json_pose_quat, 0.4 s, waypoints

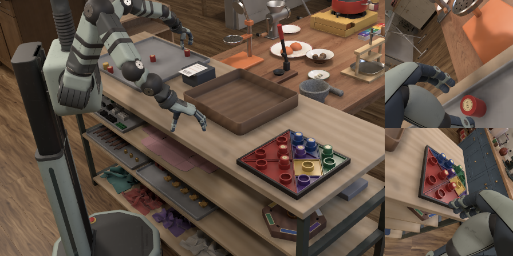R 433 -357 203, 0 0 -100, 100 0 0, 81, tips 13 -10 103, 18 89 104, 3 90 105, -11 90 102. L 517 665 68, 0 -1 -100, -66 -75 0, 49, tips 13 -8 105, 20 -70 105, 5 -70 105, -8 -34 55. Base. Camera 375 -1698 1039, 5 85 -53, 99 -11 -9
{"right": {"position": [0.433, -0.357, 0.203], "rotation": [0.002, -0.707, -0.707, 0.001], "gripper": 0.081, "thumb": [0.013, -0.010, 0.103], "index": [0.018, 0.089, 0.104], "middle": [0.003, 0.090, 0.105], "ring": [-0.011, 0.090, 0.102]}, "left": {"position": [0.517, 0.665, 0.068], "rotation": [0.003, 0.935, -0.354, 0.003], "gripper": 0.049, "thumb": [0.013, -0.008, 0.105], "index": [0.020, -0.070, 0.105], "middle": [0.005, -0.070, 0.105], "ring": [-0.008, -0.034, 0.055]}, "base": [0.000, 0.000, 0.000]}

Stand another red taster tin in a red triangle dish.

{"right": {"position": [0.433, -0.358, 0.203], "rotation": [0.002, -0.707, -0.707, 0.000]}, "left": {"position": [0.518, 0.664, 0.062], "rotation": [0.002, 0.935, -0.354, 0.004], "gripper": 0.050, "thumb": [0.012, -0.009, 0.105], "index": [0.020, -0.069, 0.105]}}
